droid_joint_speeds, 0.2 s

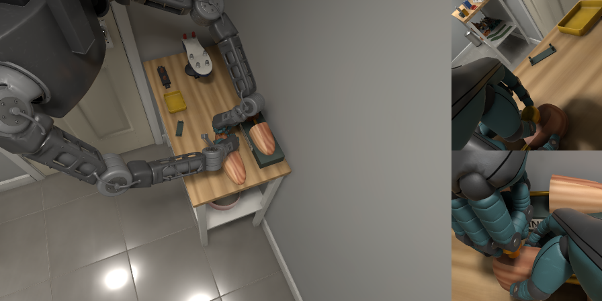R joints 23 -1 -47 52 71 -35 -16, 451 152 32, -36 56 -75, 84 55 1, 46, tips 15 12 124, 21 72 125, 4 74 125, -12 74 121. L joints 75 21 -122 64 -55 74 44, 441 158 86, 0 1 -100, 97 24 0, 9, tips 11 -29 124, 20 -63 125, 6 -44 69, -10 -42 61. Torso joints 631. Base. Camera 558 -513 1108, -7 49 -87, 98 21 4

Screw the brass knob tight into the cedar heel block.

[0.00, 0.00, 0.00, 0.00, 0.00, 0.00, 0.00, 0.67, 0.000, 0.000, 0.000, 0.000, 0.000, 0.000, 0.000, 0.000, 0.000, 0.000, 0.000, 0.000, 0.00, 0.00, 0.00, 0.00, 0.00, 0.00, 0.00, 1.00, -0.014, -0.014, -0.001, 0.010, 0.007, 0.000, 0.000, 0.000, 0.000, 0.000, 0.000, 0.000, 0.000, 0.000, 0.000, 0.00]
